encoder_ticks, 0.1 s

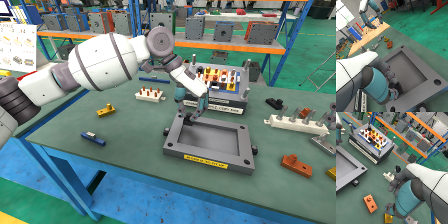R joints 114 76 -58 131 76 -80 44, 621 -303 172, 0 0 -100, 98 17 0, 34, tips 21 31 153, 34 85 154, 9 86 155. L joints 113 45 -68 103 106 -74 -37, 695 73 83, -1 -1 -100, 5 100 -1, 12, tips 21 -38 153, 33 -71 155, 8 -69 154. Torso joints 282. Base. Camera 260 25 424, 76 23 -61, 29 -96 0
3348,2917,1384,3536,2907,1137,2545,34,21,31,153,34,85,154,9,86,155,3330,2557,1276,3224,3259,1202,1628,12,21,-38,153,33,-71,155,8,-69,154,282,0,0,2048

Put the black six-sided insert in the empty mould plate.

3348,2917,1384,3537,2907,1137,2545,34,22,31,153,34,85,154,9,86,155,3326,2555,1275,3219,3259,1206,1638,0,22,-53,149,31,-62,151,8,-62,151,282,0,0,2048
